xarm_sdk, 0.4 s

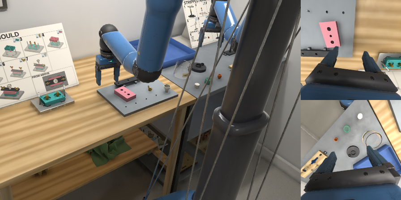R 486 -324 198, 0 0 -100, 30 96 0, 94. L 456 238 103, 0 0 -100, -6 100 0, 74. Base. Camera -693 681 844, 71 -42 -56, -45 -89 10
right.set_servo_cartesian([485.5, -324.5, 197.9, 179.8, -0.1, 162.8])
right.set_gripper_position(850)
left.set_servo_cartesian([456.1, 238.4, 102.7, 179.8, 0.1, -176.6])
left.set_gripper_position(672)
base.move(0.0, 0.0, 0.0)

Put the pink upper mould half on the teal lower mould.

right.set_servo_cartesian([485.9, -324.4, 197.9, 179.8, -0.1, 162.8])
left.set_servo_cartesian([438.1, 165.5, 86.1, 180.1, 0.1, -163.8])
base.move(0.0, -0.1, 0.0)
